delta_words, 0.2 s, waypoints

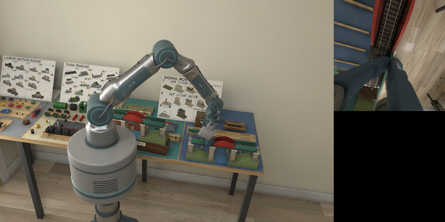R 274 971 1291, -2 100 -6, -16 -6 -99, 3. Base. Camera 1102, 3 52 86, 100 -5 0

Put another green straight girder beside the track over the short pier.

R down 1 tipaway 0 open 12 B500500500
